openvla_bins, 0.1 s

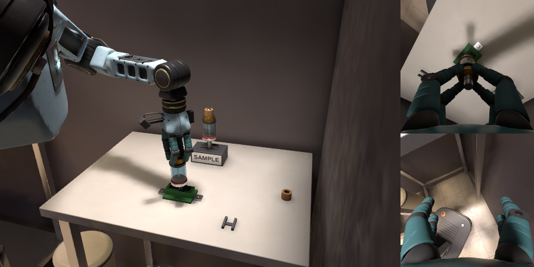R 11 370 590, 33 48 82, 76 38 -53, 112, tips 19 -66 131, 19 66 131, -19 66 131, -19 -66 131. L -60 62 866, 3 91 42, -38 -37 85, 12, tips 20 14 129, 19 -14 130, -19 -11 129, -19 14 130. Base. Camera 1401, -2 -91 -42

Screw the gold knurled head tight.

128 128 128 128 128 128 255 128 128 128 128 128 128 128 128 128 128 128 128 129 128 128 130 169 147 0 128 128 128 128 128 128 128 128 128 128 128 128 128 128 128
